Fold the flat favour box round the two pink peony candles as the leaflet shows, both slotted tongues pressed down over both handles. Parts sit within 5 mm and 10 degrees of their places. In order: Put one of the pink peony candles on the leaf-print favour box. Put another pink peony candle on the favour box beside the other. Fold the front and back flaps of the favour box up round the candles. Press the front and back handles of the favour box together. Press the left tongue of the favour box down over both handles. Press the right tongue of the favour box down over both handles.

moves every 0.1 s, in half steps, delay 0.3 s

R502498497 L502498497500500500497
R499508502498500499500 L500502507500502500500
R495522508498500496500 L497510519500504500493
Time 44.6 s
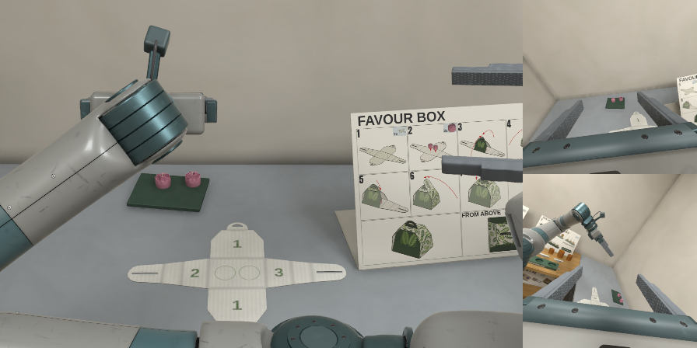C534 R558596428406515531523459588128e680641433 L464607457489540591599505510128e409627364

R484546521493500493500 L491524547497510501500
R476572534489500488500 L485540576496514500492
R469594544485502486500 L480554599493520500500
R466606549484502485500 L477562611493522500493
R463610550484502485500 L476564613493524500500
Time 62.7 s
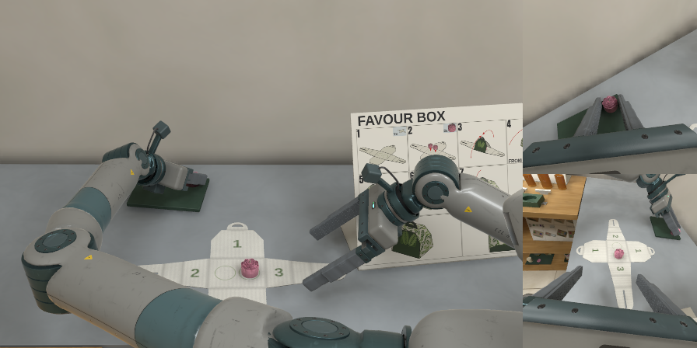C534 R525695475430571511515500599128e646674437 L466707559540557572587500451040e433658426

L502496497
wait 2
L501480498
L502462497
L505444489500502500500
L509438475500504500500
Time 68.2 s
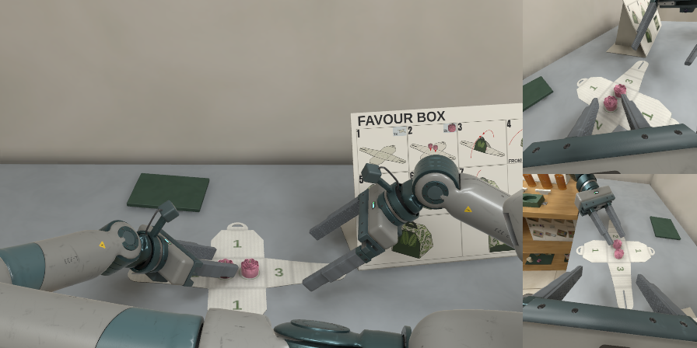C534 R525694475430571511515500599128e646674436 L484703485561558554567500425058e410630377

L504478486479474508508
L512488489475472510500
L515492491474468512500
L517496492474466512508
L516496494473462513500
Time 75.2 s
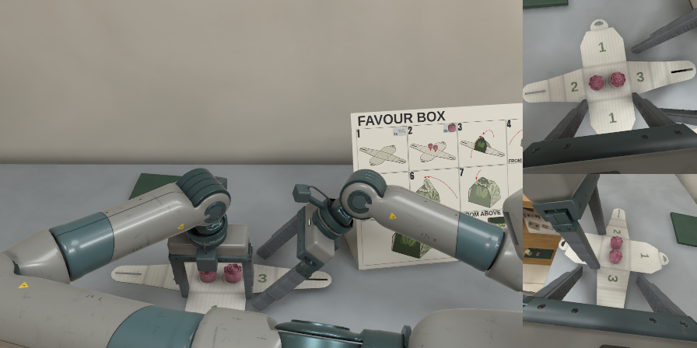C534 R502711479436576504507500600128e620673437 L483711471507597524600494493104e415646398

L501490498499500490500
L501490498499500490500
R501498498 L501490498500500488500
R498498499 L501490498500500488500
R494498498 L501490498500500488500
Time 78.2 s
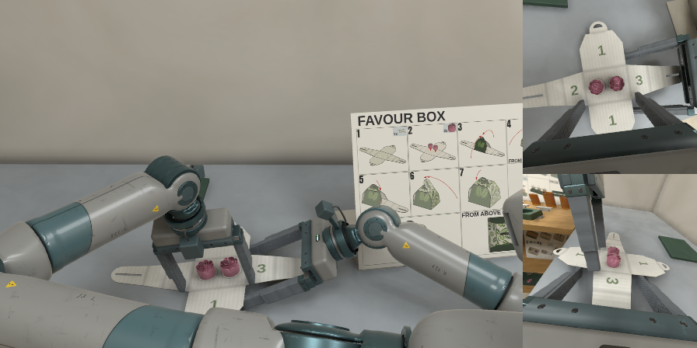C534 R496710480414550505506500600128e624690429 L483707474523595519597478493118e414643395

R501496498501500503500 L502520511493500519500
L501522503497500524500
R500496500501500506500 L500522500499500523500
R500496500501500506500 L503522499499500523500
R501496503 L503520499500500519500
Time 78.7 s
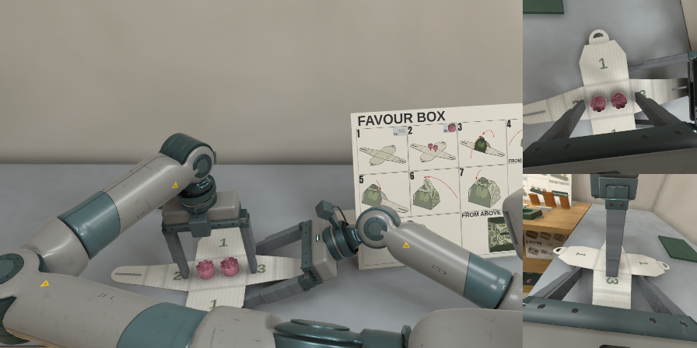C534 R496711481414550505506500600128e624690429 L484709482516598508599484493118e422655410

L504516498
R500496500501500503500 L504512498500502507500
hold
hold
hold
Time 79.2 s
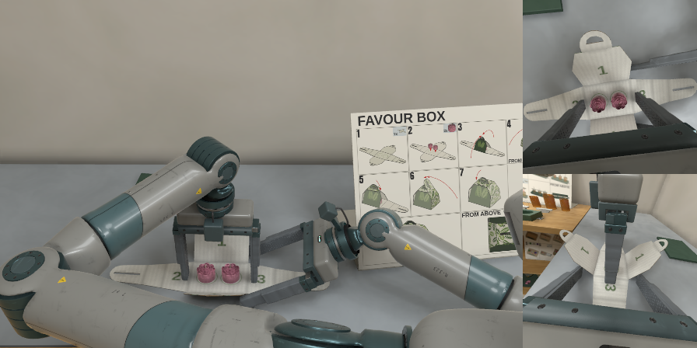C534 R496711481412548506506500600128e624691429 L484713483502600507600499494118e426659416

R494484498501500503497 L502506497500500500500
R488470500500500504491
R481452500500500507500
R477444499500500507490
R476438501500500507500
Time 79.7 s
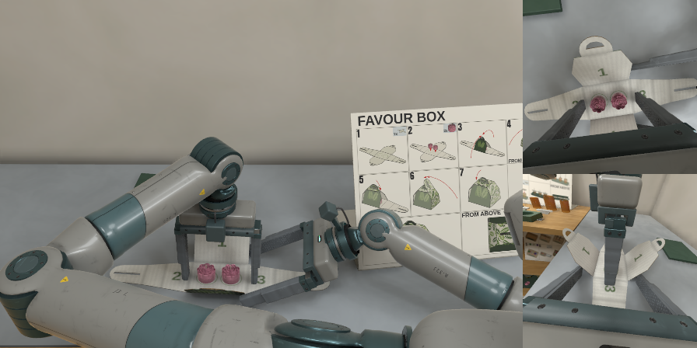C534 R496710481412547506506500600128e624692428 L484713483500600507600500493118e427659417

R475438503500500507490
R476438504502500508491
R475440503502498508500
R477444502502498508497
R481450500500500507500
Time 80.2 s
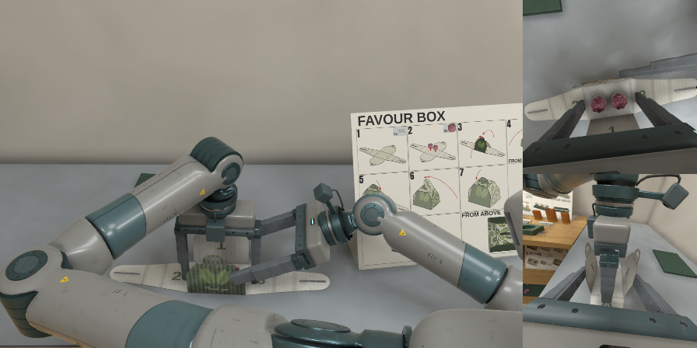C534 R491698482410542505506501600109e620688430 L484713483500600507600500493118e427659417

R488466500
L502504497
L502488497
L501466498500500500503
L498426499
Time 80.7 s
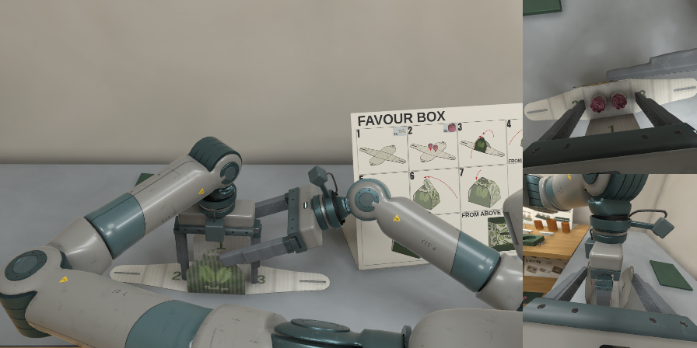C534 R486689483408538505506500600106e617684432 L484713483501600507600500493118e427659416

R502498497500500500494 L496392500500498500503
L494370501e505448525
R502498497500500500490 L494366501500500500497e502432523
R502498497502500501490 L487382501504504498500e492436505
R502498497500500500490 L478406500508510495490
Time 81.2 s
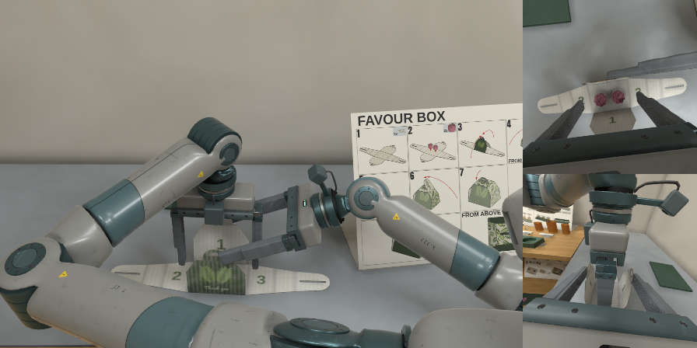C534 R486688483408538505506500600100e617683432 L484701483501600507600500494124e427657418

R502500497500500500490 L467444500514520490500
R502500497500500500490 L455476500519528486489
R501502498500500500490 L448500500521534482500
R501502498500500500490 L443510499524536482489
R501504498500500500490 L443514499525536480500
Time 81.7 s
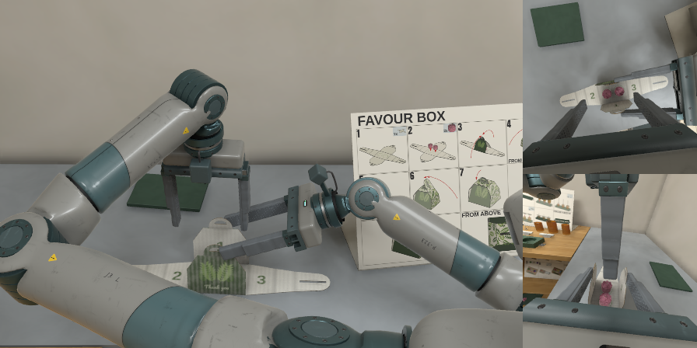C534 R486688483407538505506500600076e617684432 L479681484505599512599497487100e425645418

R501506498500500500490 L443514499525536480489
R502508497500500500490 L444512498525536480500
R502508497500500500490 L444512498526538481489
R502504497500500500490 L443512497527538479500
R501502498500500500490 L443512497527538479489
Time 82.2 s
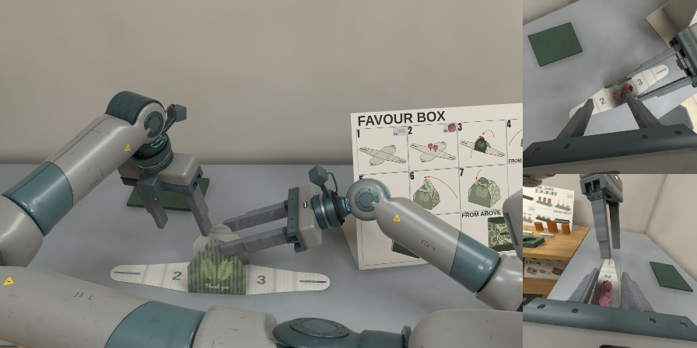C534 R486689483407537505506500600050e617684432 L468684484523594523591488460078e414639396

R501502498500500500490 L441512496526536481500
R501500498500500500490 L441512496526536481489
R501500498500500500490 L441512496526536481500
R501498498500500500490 L441510496526536481489
R501498498500500500490 L442510494526536481500
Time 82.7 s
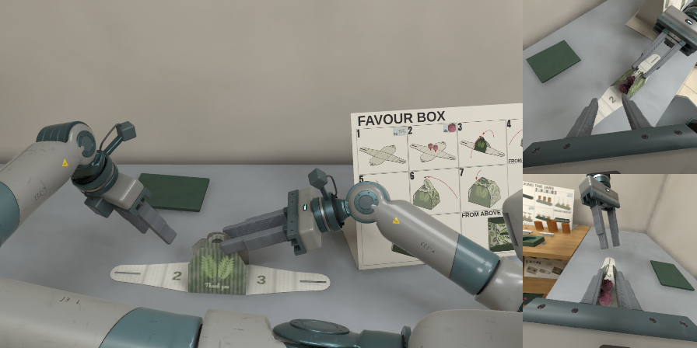C534 R486691483407537505506501600027e616685431 L454688483546583531573485433045e410628378

R502498497500500500492 L442512494526538481490
R502496497500500500495 L445512493526538481500
L445512493525538483492
R501498498502500501495 L446518492522534483500
R502496497 L450526492519530486496
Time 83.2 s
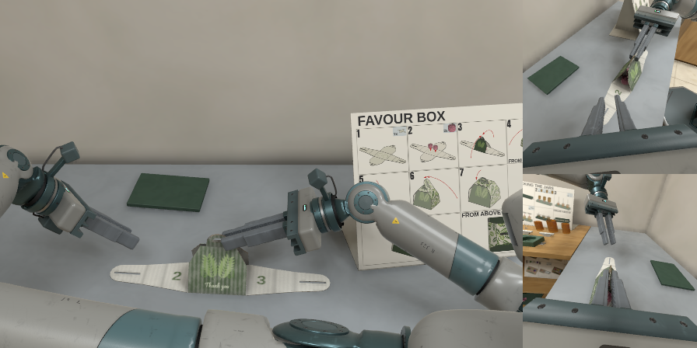C534 R486691483407537505506501600002e616685431 L443690483563571531553490416024e410629377

R502488497 L455538493516524489500
R502478497500500500500 L461548494513518491500
R501470498 L465560495
R502466497 L471568498
R502466497 L475564498
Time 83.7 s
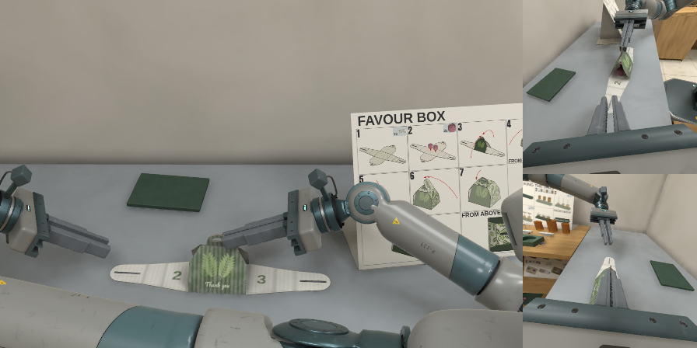C534 R486690483407537505506500600002e617685431 L432696482577559525532498405012e411636386

R502468497 L482552498
R502476497 L489532498
L495518497
hold
R501496498
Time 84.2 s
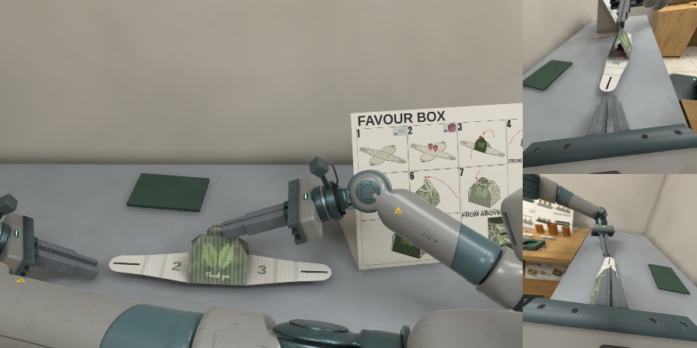C534 R486684483407538505506500600002e617682433 L426709482579557524529499404012e414644394

hold
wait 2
L512496500
L523496505
L535496508
R502500497 L540496509
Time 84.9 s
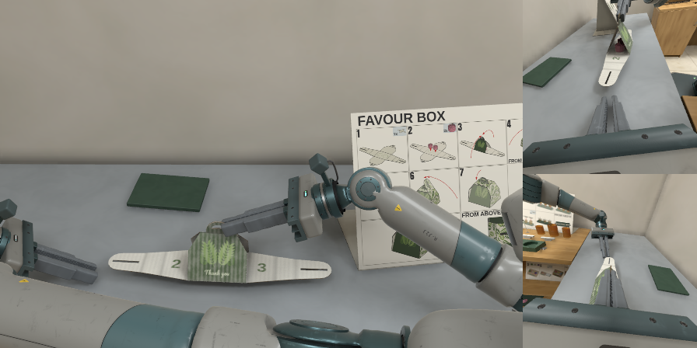C534 R486683483407537505506500600002e617681433 L425710482578557524529499404012e414645395

R502508497 L540496509502500501500
R502520497 L535496508
R502528497 L530492505503502499500
R502534497 L523486501
R502530497 L520482499500502500500
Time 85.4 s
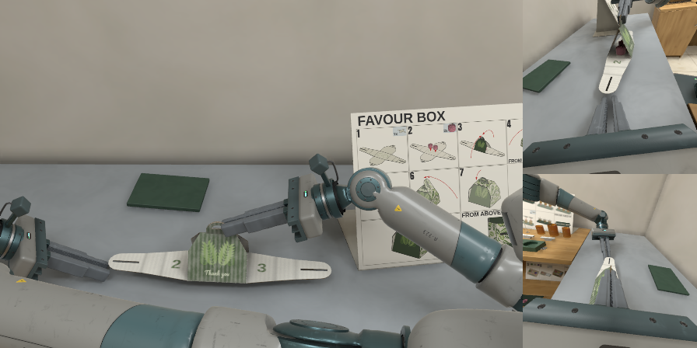C534 R486684483407537505506500600002e617681433 L431710483578558524529500404012e414644394

R501522498 L518478497500502500500
R501512498 L519478496500504500500
L519478496
L521478497500506500500
L525476497500506500500
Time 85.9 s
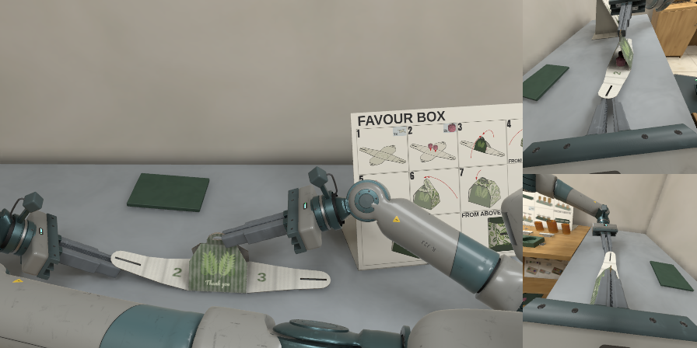C534 R486690483407537505506500600002e617685432 L436708484578558523528500404012e413643393

L539472499500512500500
L550470499500518500500
L562472499500522500500
L568476498500522500500
L570476498500522500500
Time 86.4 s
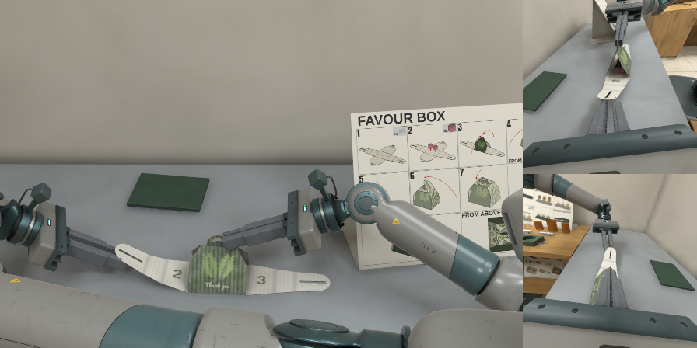C534 R486691483407537505506500600002e617685431 L441704484579558520524500403012e413641393

L571476496500522500500
L570474495500522500500
L567474495501522498500
L565478494501520498500e512508529
L563484495500516500500e511502531
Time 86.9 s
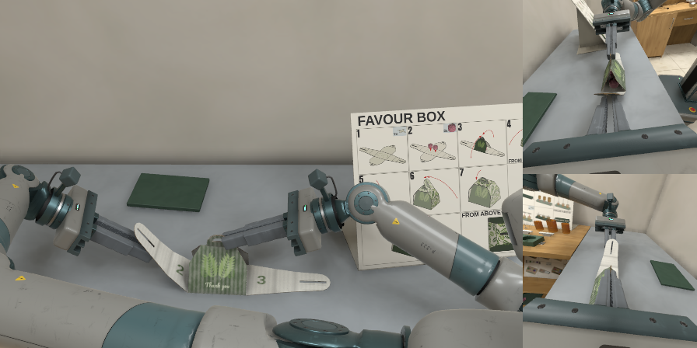C534 R486691483407537505506500600002e617685431 L454699484581558507508500400012e415643397

L560486496500510500500e508502517
L555488495
L549484494
L545476493
L538468496
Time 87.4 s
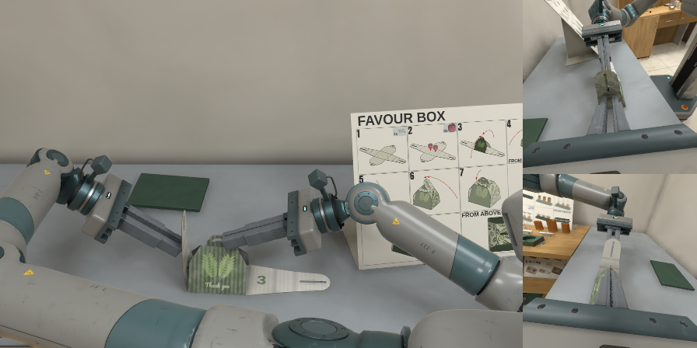C534 R486691483407537505506500600002e617685431 L467695484582558496495500400012e417644402

L535462497
L534460495
L534462495
L534470495
L531480496
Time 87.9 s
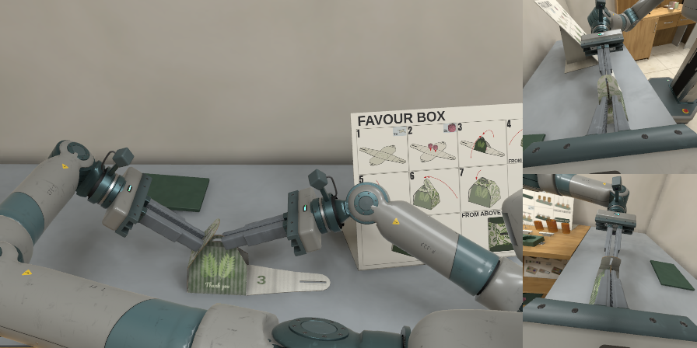C534 R486691483407537505506500600002e617685431 L476691483582558496495500400012e416643401

L525490497
L521498497
hold
hold
hold
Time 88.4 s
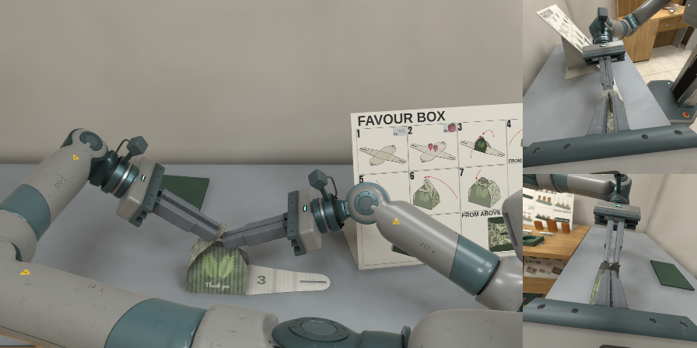C534 R486691483407537505506500600002e617685431 L483686483582558496495500400012e416643401

hold
hold
R502498497500500500528 L504500498
R502498497500500500540 L507504497
R505498496500500500540 L509510496
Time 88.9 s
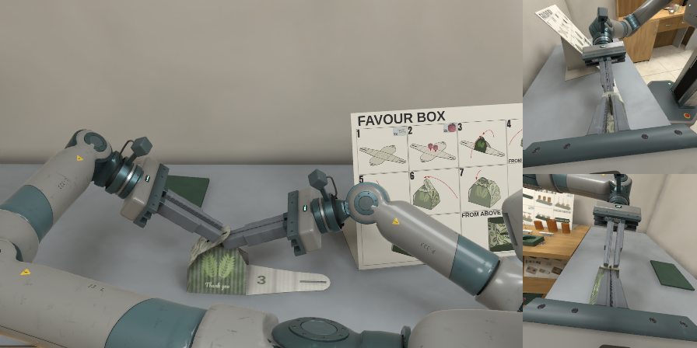C534 R486691483407537505506500600002e617685431 L484686483582557496495500400012e416643401

R509496496501500498520 L509516496
R524496496500500496500 L509518496
R541494495500500493495e527496506 L507518497
R569492492499502487500e553494510 L504514498
R592492490498506485492 L502512497
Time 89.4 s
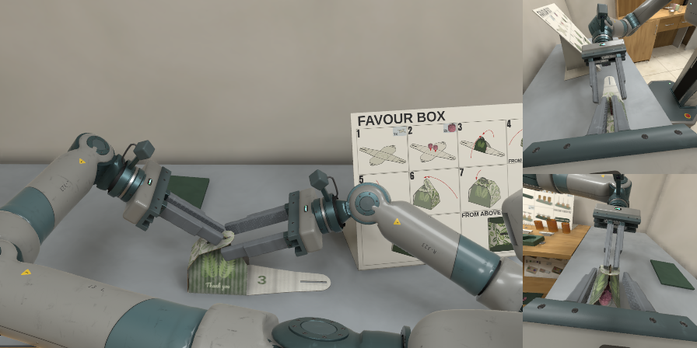C534 R487691483408538505506500600061e618685432 L485689483582557496495500400012e416643401

R602496485498516485500
R602506482497526486491
R596514476496536488500 L501498498
R593520474495542490491 L498492499500500500500
R589518472496546491500e567542469 L491490499500500493500
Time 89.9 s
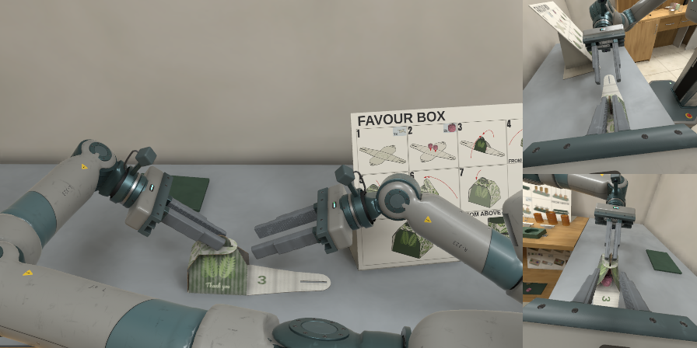C534 R503690481412546510512500599038e630684433 L486691483582557496495500400012e417644401

R589518472496548491491e551550464 L487490499501500484500
R590518470497548493500 L482494498500500481500
R591520473497548493493 L484496499499500483500
R588524473497546493500
R579530477497542493500
